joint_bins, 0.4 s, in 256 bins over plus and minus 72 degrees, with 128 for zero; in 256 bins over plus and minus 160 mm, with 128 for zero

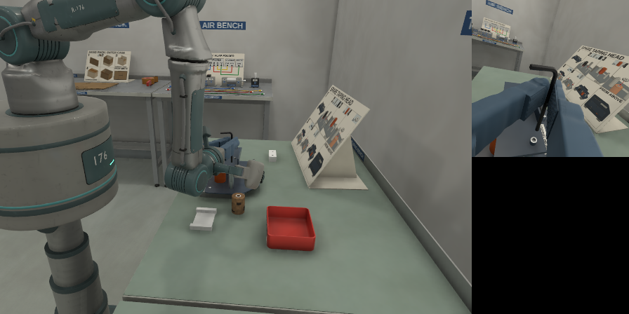R joints 16 71 113 91 90 -4, 500 126 1017, 28 96 0, 96 -28 1, 4. Torso joints 376. Base. Camera 615 -716 1324, -12 92 -38, 99 13 1

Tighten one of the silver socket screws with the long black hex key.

126 131 107 101 131 145 0 128 128 128 128
